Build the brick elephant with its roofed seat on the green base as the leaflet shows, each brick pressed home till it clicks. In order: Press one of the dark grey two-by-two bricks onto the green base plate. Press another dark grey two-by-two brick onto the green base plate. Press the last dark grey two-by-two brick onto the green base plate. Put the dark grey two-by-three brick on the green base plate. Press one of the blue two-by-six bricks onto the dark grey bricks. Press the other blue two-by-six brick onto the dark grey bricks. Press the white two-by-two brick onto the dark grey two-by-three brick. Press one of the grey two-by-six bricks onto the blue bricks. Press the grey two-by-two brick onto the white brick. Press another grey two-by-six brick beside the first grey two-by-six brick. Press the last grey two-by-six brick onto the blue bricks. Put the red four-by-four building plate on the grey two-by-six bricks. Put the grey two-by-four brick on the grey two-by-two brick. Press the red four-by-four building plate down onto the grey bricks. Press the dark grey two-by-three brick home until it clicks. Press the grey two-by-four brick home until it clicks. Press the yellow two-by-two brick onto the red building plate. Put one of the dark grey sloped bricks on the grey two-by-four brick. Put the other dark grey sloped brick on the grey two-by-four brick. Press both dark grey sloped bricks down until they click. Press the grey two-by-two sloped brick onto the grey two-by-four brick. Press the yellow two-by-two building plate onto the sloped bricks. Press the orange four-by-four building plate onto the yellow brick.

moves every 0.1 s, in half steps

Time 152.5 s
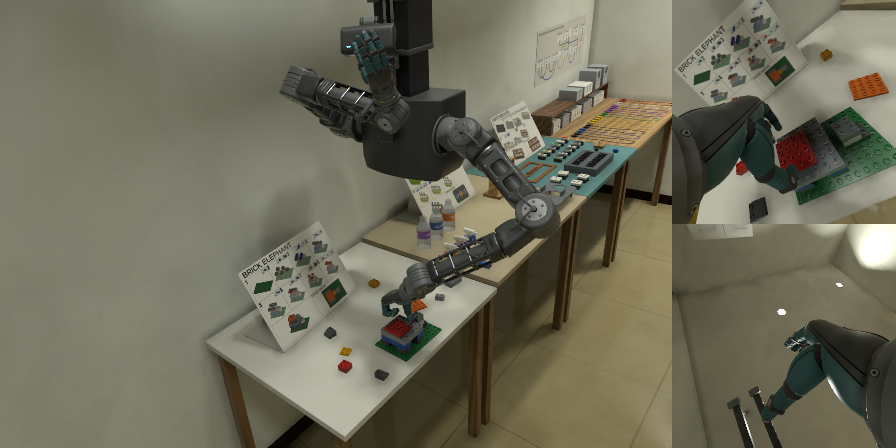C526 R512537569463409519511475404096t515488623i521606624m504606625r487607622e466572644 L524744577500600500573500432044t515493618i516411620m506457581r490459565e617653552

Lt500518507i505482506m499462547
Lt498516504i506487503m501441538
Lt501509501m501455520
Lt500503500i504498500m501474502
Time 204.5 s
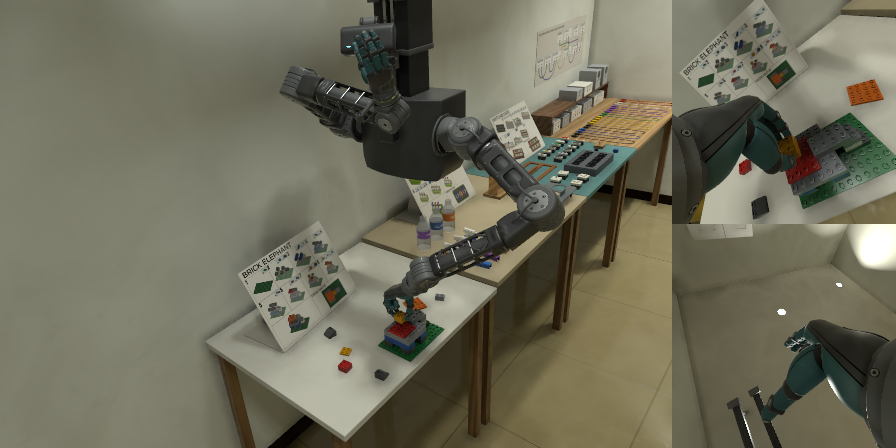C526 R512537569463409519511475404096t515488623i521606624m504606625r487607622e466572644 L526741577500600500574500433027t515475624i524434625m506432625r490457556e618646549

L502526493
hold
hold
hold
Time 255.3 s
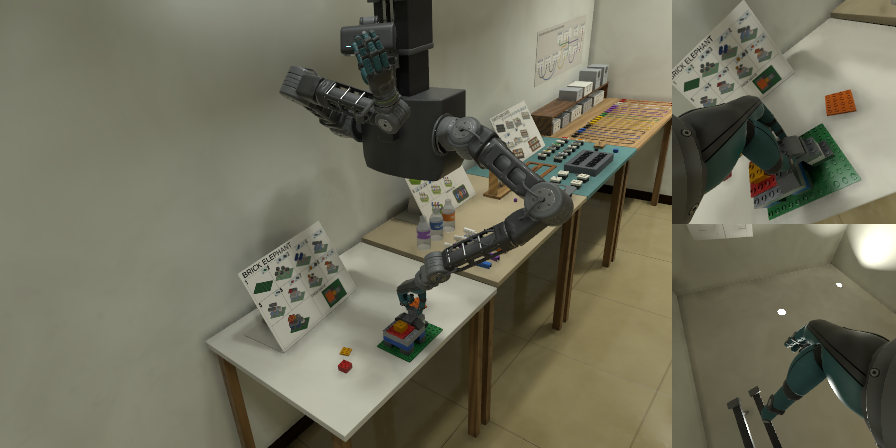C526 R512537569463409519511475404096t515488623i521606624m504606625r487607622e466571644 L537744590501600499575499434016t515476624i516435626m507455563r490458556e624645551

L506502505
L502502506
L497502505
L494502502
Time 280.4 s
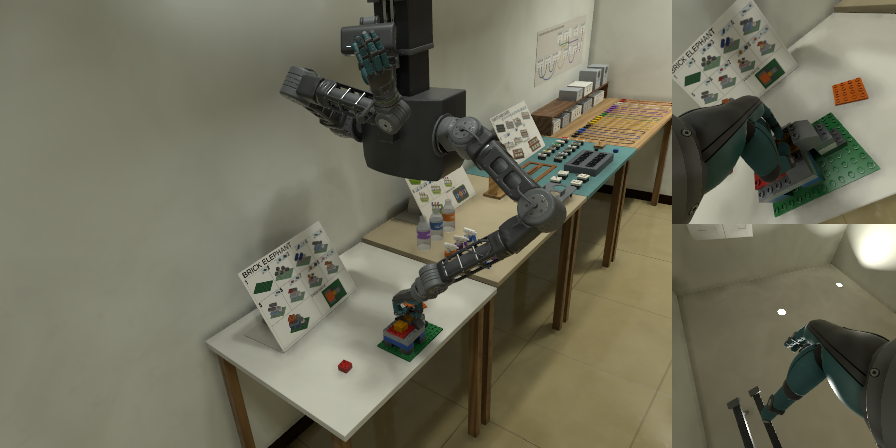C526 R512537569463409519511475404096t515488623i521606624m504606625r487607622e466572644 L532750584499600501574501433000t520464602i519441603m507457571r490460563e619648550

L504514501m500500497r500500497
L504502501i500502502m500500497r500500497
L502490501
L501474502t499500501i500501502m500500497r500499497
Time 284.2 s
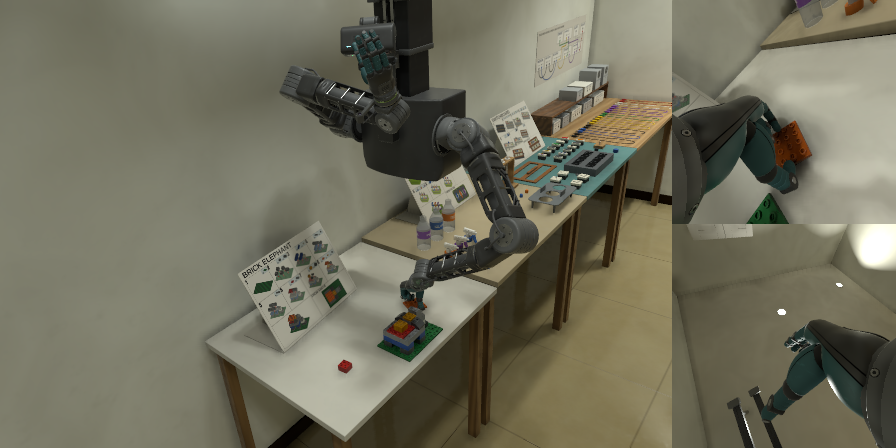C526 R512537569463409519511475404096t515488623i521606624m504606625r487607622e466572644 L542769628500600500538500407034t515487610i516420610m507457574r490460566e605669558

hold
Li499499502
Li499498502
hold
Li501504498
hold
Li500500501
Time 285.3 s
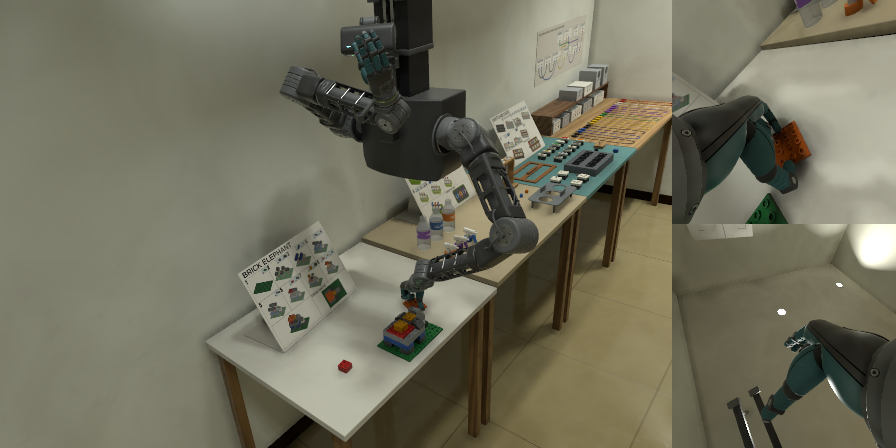C526 R512537569463409519511475404096t515488623i521606624m504606625r487607622e466572644 L543770628500600501538501407033t515487610i516422609m507457571r490460564e605669558

Li500503500m500500497r500500497
Lt500494499i500504500m500500497
Lt500493499i500505499m500500497r500500497
hold
Lt501492499i501506499m500500497r500499497
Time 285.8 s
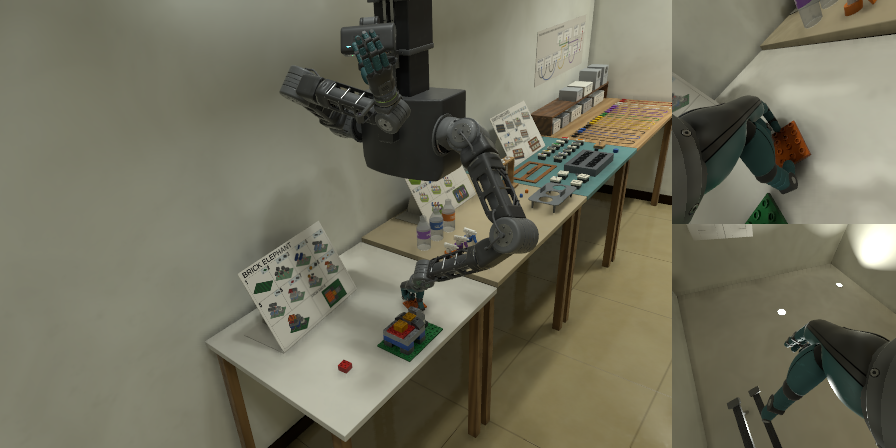C526 R512537569463409519511475404096t515488623i521606624m504606625r487607622e466572644 L543770628500600501538501407033t515487610i516422609m507457568r490460560e605669558

hold
L498500501
L500496500t500491499i500507499m500499498r500499498
L500492500
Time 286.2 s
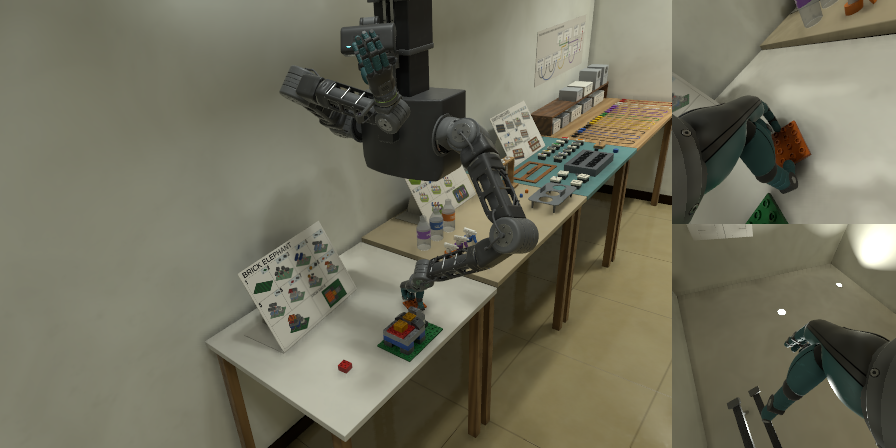C526 R512537569463409519511475404096t515488623i521606624m504606625r487607622e466572644 L543769628500600500538500407033t515487610i516421609m507456565r490458558e605669558

L499480498
L498464499500498500500
L499444496500494500500t501492498i501508498m500499499r499499499
L498426494500488500500
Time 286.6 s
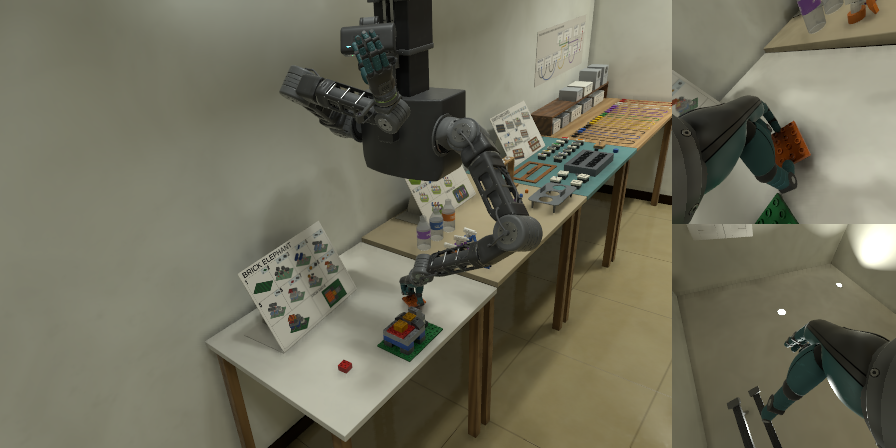C526 R512537569463409519511475404096t515488623i521606624m504606625r487607622e466572644 L542763628500600500539500408033t515486610i516421609m507455564r490458556e608666557

L495414483500484500500
L489406470500482500500
L481412449500480500500
L474428428500480500500
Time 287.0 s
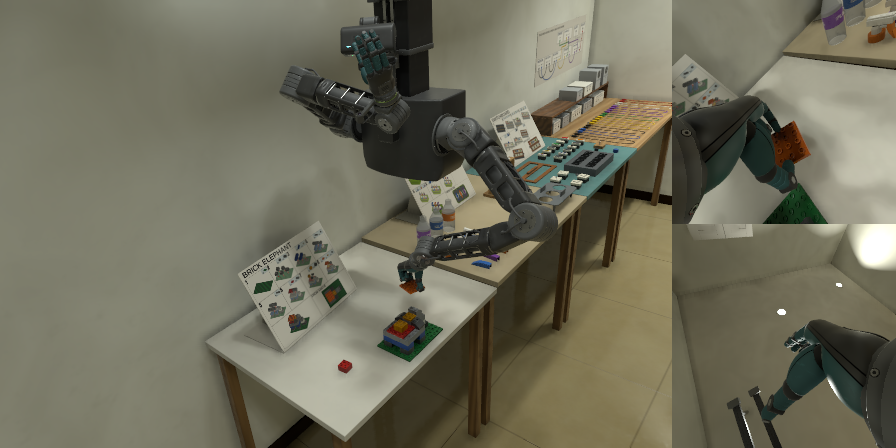C526 R512537569463409519511475404096t515488623i521606624m504606625r487607622e466572644 L540745622499600500550500413033t515486610i516421609m507455563r489457555e616657554

L469454411499480498500
L466478402499480498500
L465494396500480500500
L465500396500480500500
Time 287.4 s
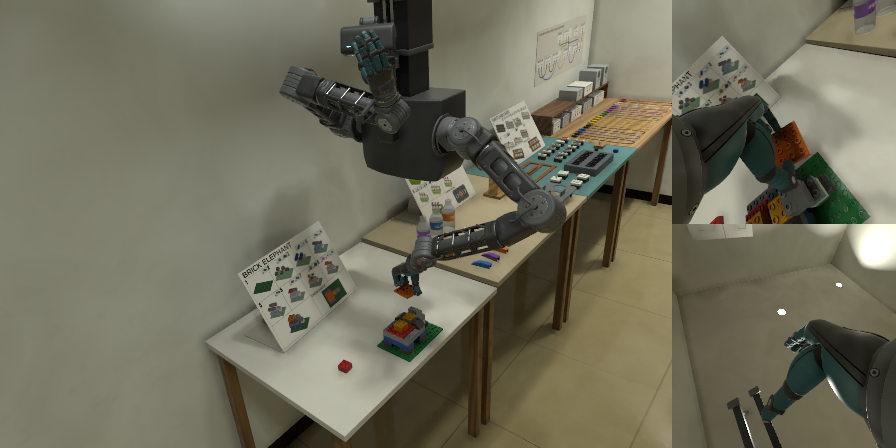C526 R512537569463409519511475404096t515488623i521606624m504606625r487607622e466572644 L534738604500600500562500421033t515486610i516421609m507455563r489457555e620649551

L465502396500480500500
L466502400500482500500
L468504407500482500500e489488491
L474508420498484501500
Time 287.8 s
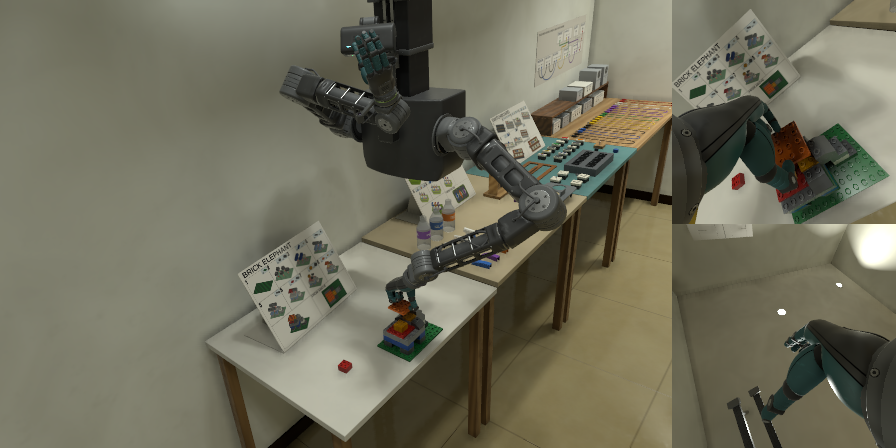C526 R512537569463409519511475404096t515488623i521606624m504606625r487607622e466572644 L528739583500600501571500430033t515486610i516421609m507455563r489457555e619646549

L481518443498488501500
L491530471
L498530492
hold
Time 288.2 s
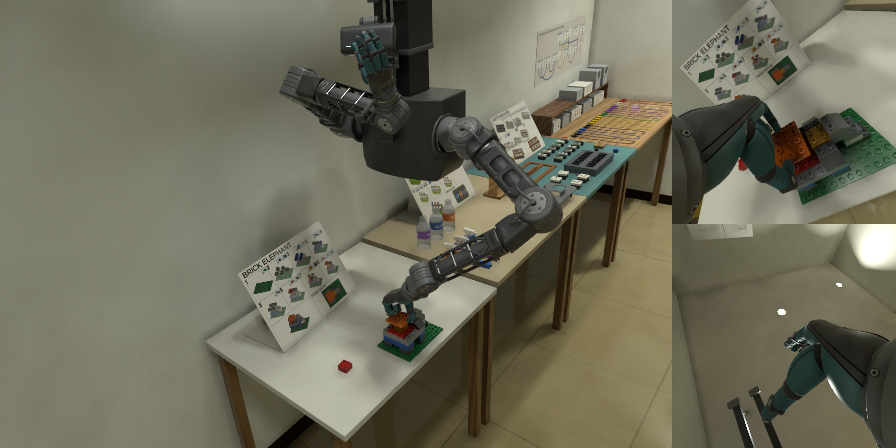C526 R512537569463409519511475404096t515488623i521606624m504606625r487607622e466572644 L525743576500600500575500434033t515486610i516421609m507455563r489457555e617647549

L501504502
hold
hold
hold
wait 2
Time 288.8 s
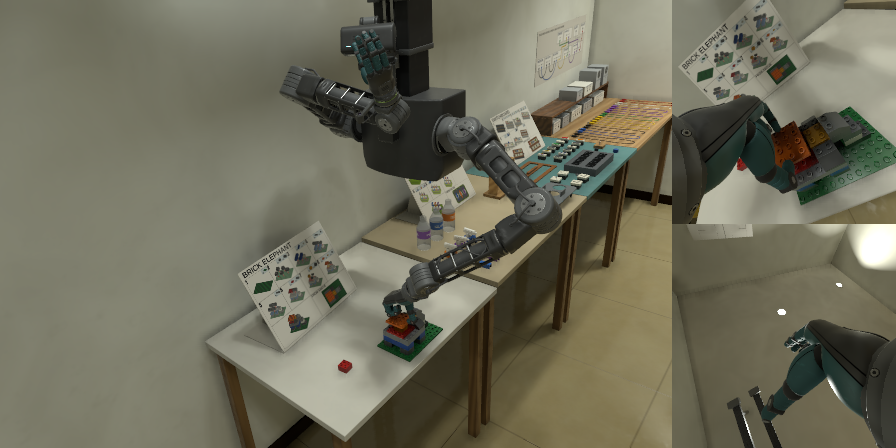C526 R512537569463409519511475404096t515488623i521606624m504606625r487607622e466571644 L525744576500600500575500434033t515486610i516421609m507455563r489457555e616648549

L502508499501502502500
L502514501
L503514503
L504508505
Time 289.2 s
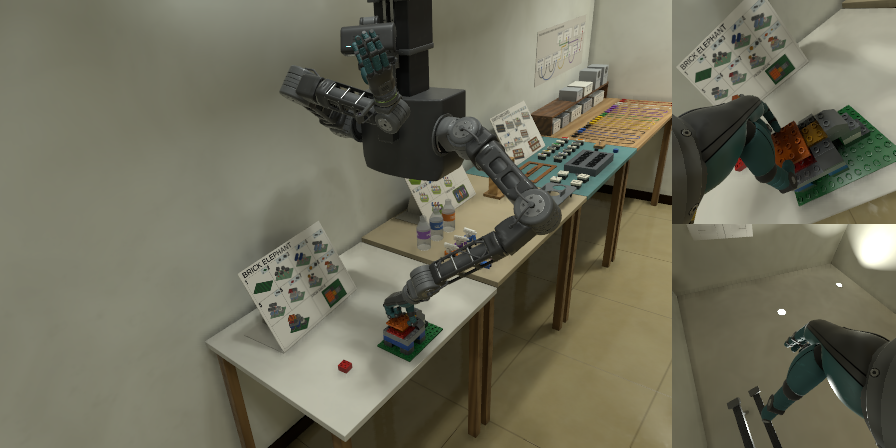C526 R512537569463409519511475404096t515488623i521606624m504606625r487607622e466571644 L525746576499600500574501433033t515486610i516421609m507455563r489457555e616648549

L501504502
L498504501
L496504499
L496504495
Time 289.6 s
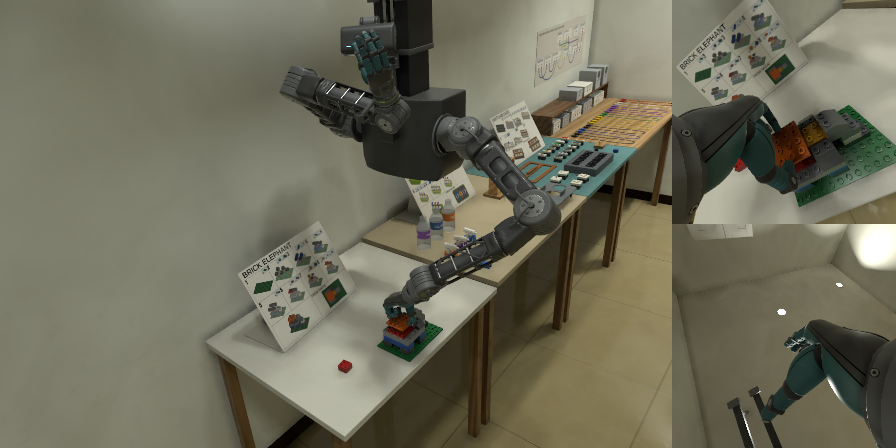C526 R512537569463409519511475404096t515488623i521606624m504606625r487607622e466571644 L525746576499600500574501433034t515487610i516422609m507455563r489457555e616649549

L500504494
L505504494
L508504500
L507504504
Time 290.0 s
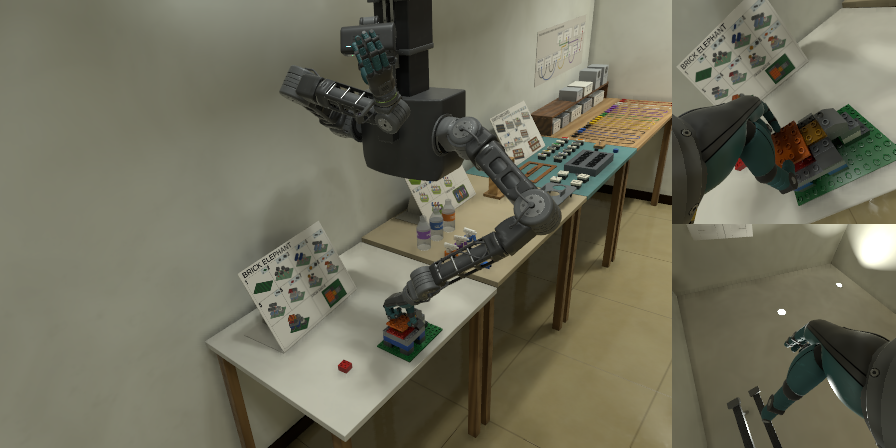C526 R512537569463409519511475404096t515488623i521606624m504606625r487607622e466572644 L525746576499600500574501433034t515487610i516422609m507455563r489457555e616649549

L502504506
L498504507
L495506504
L496506499
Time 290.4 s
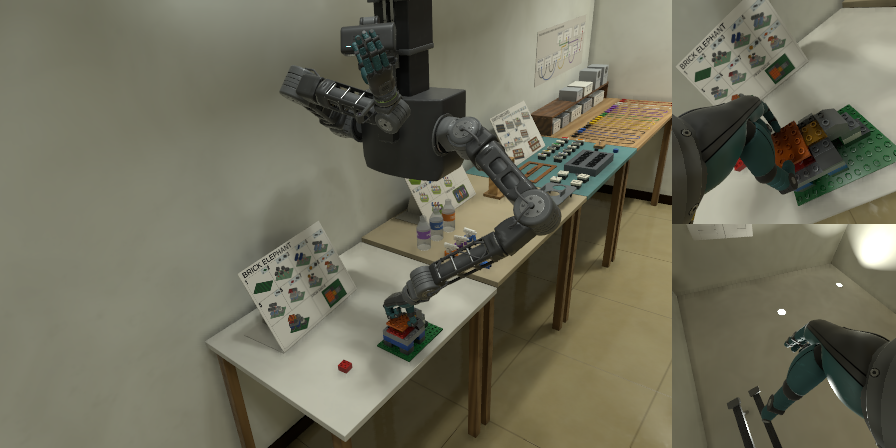C526 R512537569463409519511475404096t515488623i521606624m504606625r487607622e466571644 L525746576499600500574501433034t515487610i516422609m507455563r489457555e616649549

L499506496
L502506493
L505506496
L506506500
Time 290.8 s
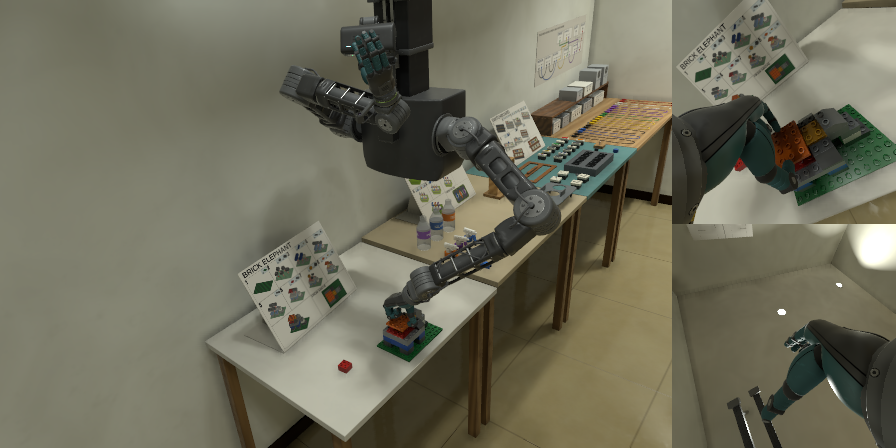C526 R512537569463409519511475404096t515488623i521606624m504606625r487607622e466571644 L525746576499600500574501433034t515487609i516421609m507455563r489457555e616649549

L505506503
L504508505
L501508504
L502508501
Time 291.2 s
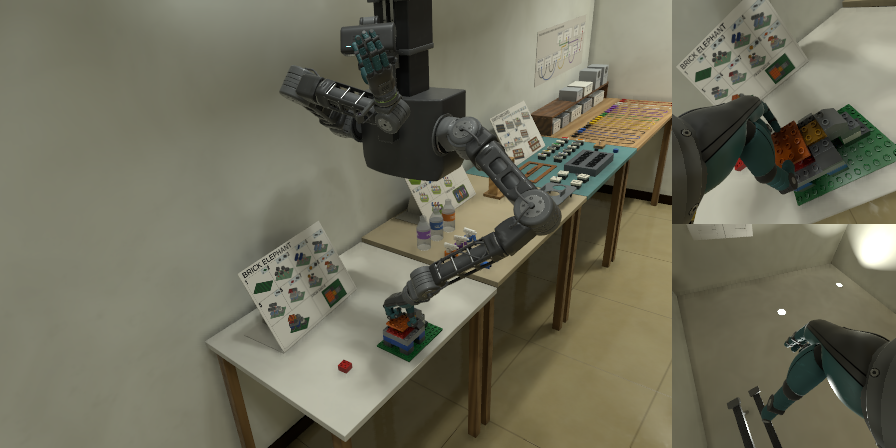C526 R512537569463409519511475404096t515488623i521606624m504606625r487607622e466571644 L525746576499600500574501433034t515487609i516422609m507455563r489457555e616649549

L502506499
hold
hold
L502512499t502490499i501509498
L502516499
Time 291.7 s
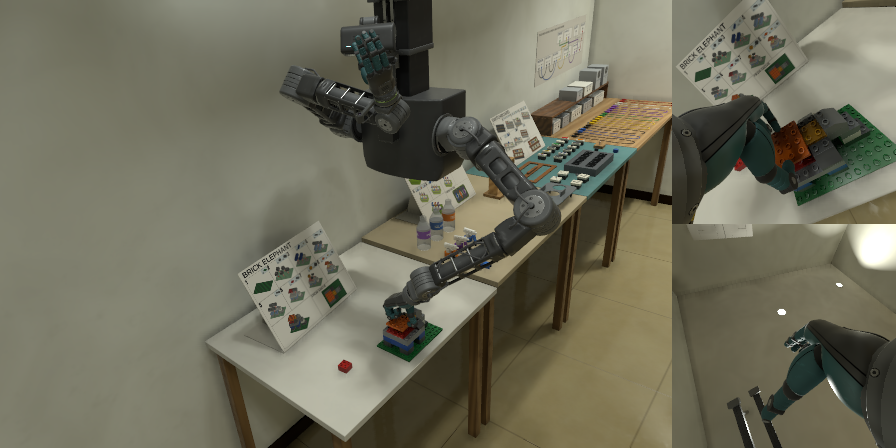C526 R512537569463409519511475404096t515488623i521606624m504606625r487607622e466571644 L525747576499600500574501433034t515487609i516421609m507455563r489457555e616649549

L502520501t502489499
L502520501
L502524501
L502526501
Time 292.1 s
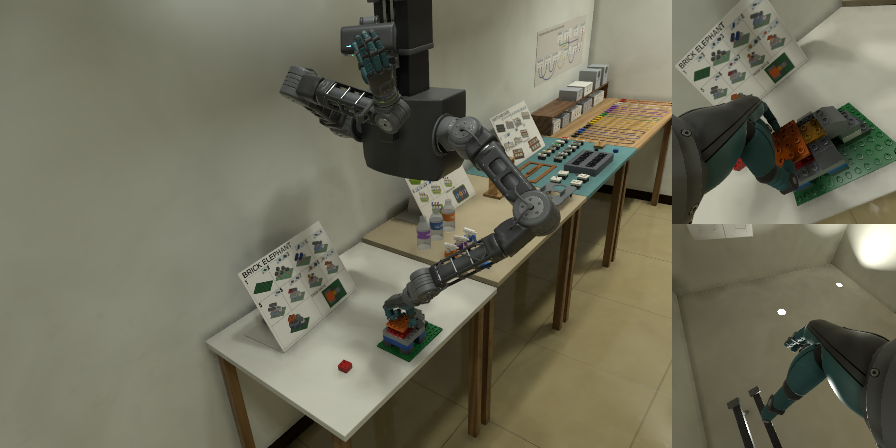C526 R512537569463409519511475404096t515488623i521606624m504606625r487607622e466571644 L525748576499600500574501433034t516487609i516421607m507455563r489457555e616650550

hold
hold
L502512501
L502504501
L502502501
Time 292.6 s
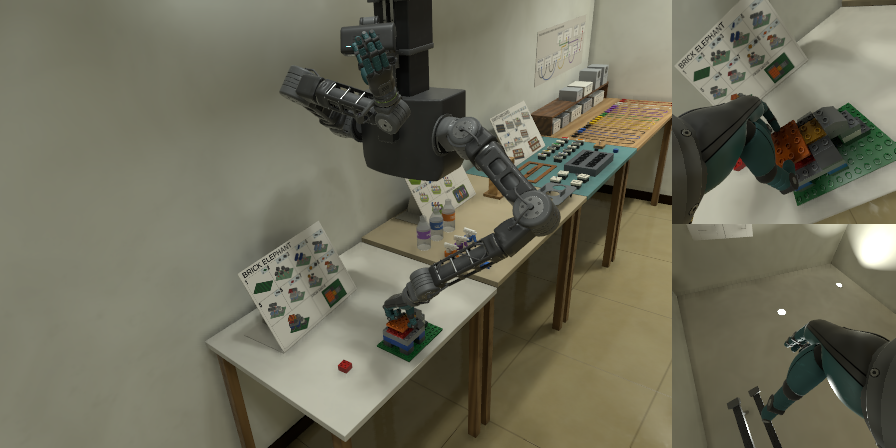C526 R512537569463409519511475404096t515488623i521606624m504606625r487607622e466572644 L525747576499600500574501433034t516487609i516422607m507455563r489457555e616650550

hold
L502504501
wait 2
L502500501t500494499i500505499
L502494501t500501500i500501500
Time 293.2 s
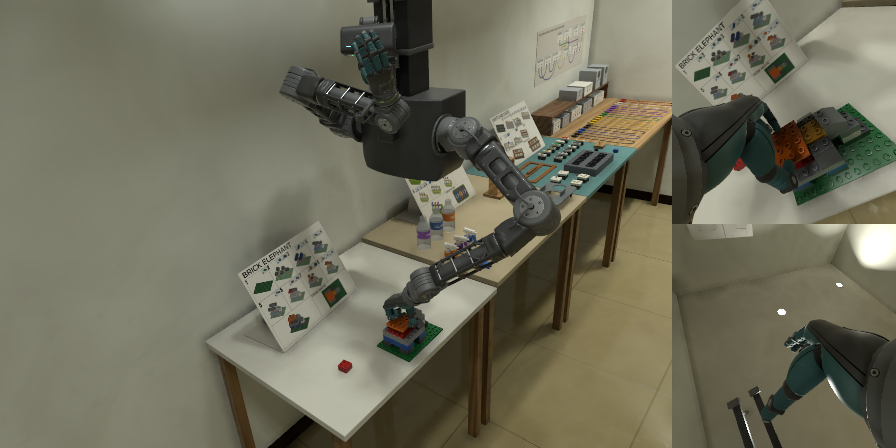C526 R512537569463409519511475404096t515488623i521606624m504606625r487607622e466571644 L525747576499600500574501433034t515487610i516421608m507455563r489457555e616650550

L502488499t499502503i499498503
L499482498t499505507i499496506
L498472499t500507511i499491514m500501503r500501502
L498460501t499509511i500492514m500501507r500501505
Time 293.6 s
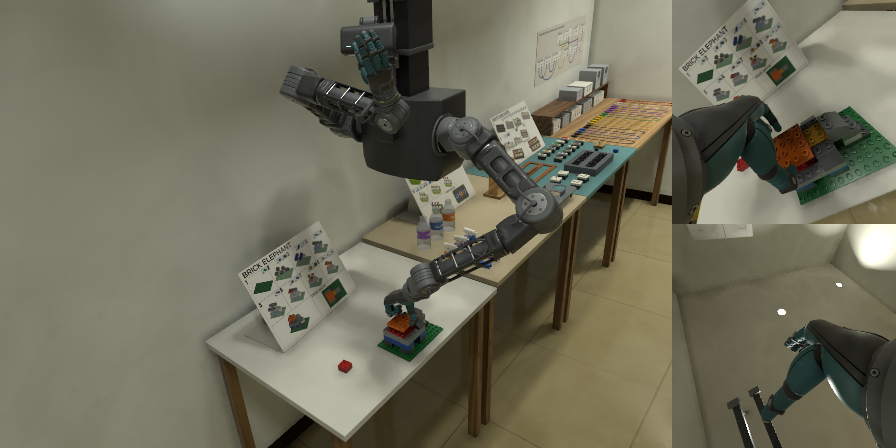C526 R512537569463409519511475404096t515488623i521606624m504606625r487607622e466571644 L525743576499600500574501433044t515493619i514414620m507455565r489457556e617648549

L498442499t502506507i501495509m500502507e512468492
L496426495t502502503i500497503m500501507r501501505
L485412484i500498501r501501505
L475410472t500501500m500500503r500501505
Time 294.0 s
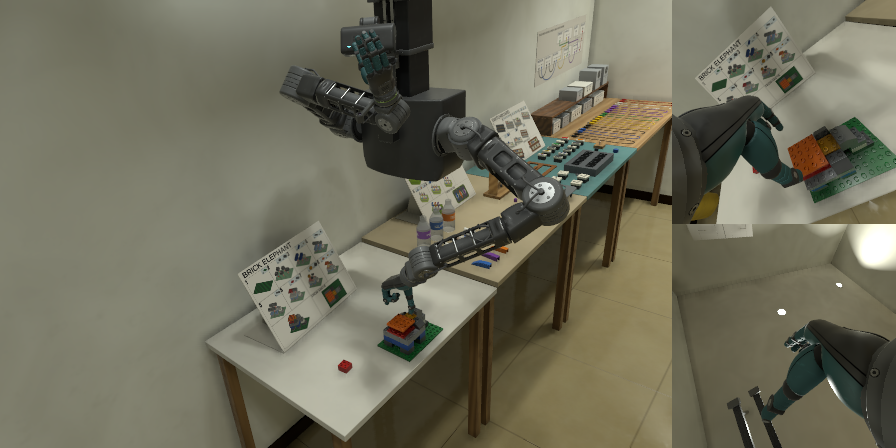C526 R512537569463409519511475404096t515488623i521606624m504606625r487607622e466572644 L524727574499600500574501433049t516496624i515409625m507457573r490459563e620641548

L457434454t499502500r500501504
L448464445
L445488443m500500501
L455496453
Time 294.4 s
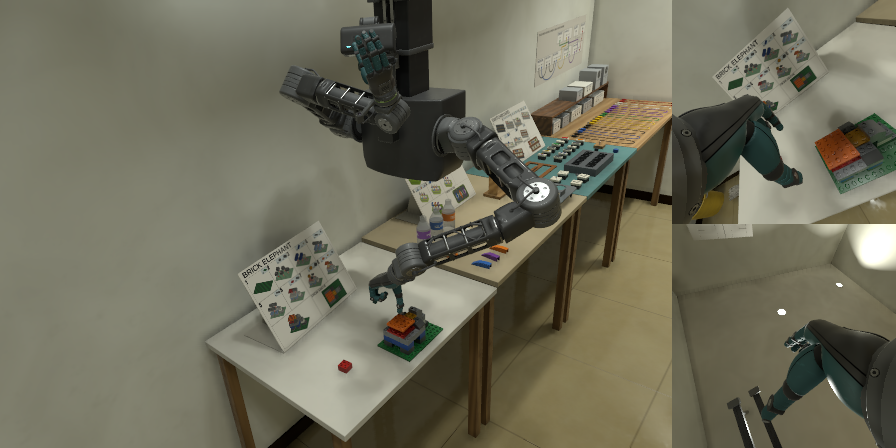C526 R512537569463409519511475404096t515488623i521606624m504606625r487607622e466572644 L514720564499600500574501433051t515498624i515409626m507457574r490460566e615640546

L474500470
hold
L500502500500500500500
hold
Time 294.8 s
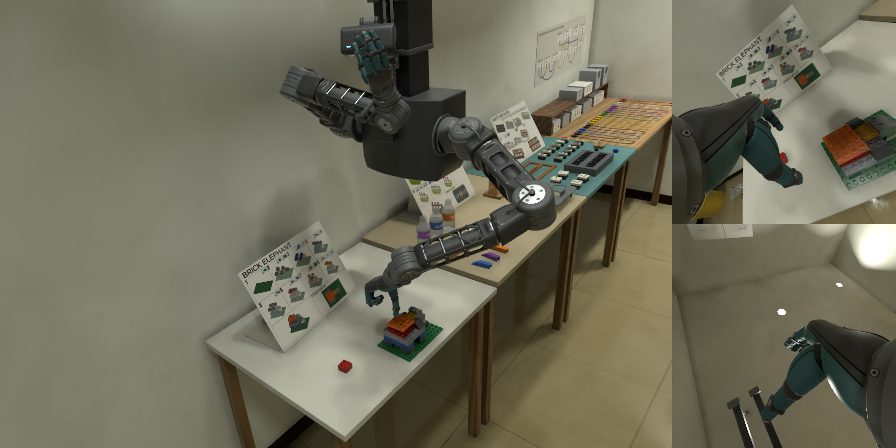C526 R512537569463409519511475404096t515488623i521606624m504606625r487607622e466572644 L512720561499600500574501433051t515498624i515409626m507457574r490460566e612642545

L500500500
hold
hold
hold
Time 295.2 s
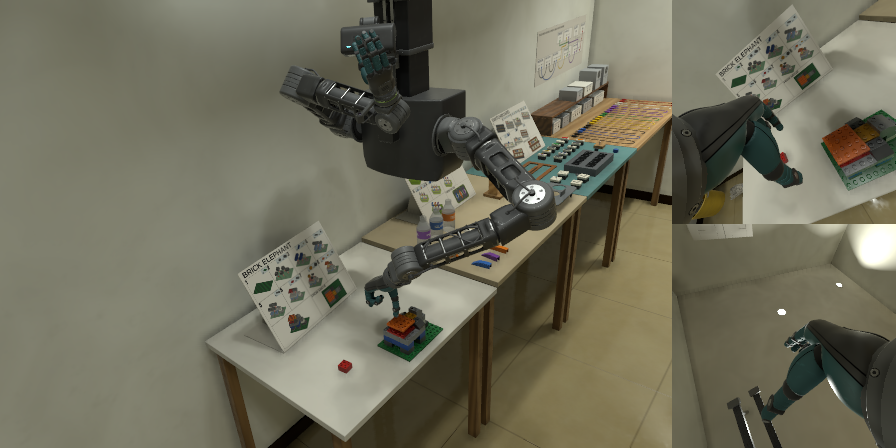C526 R512537569463409519511475404096t515488623i521606624m504606625r487607622e466572644 L512720561499600500574501433051t515498624i515409626m507457574r490460566e612642545

hold
hold
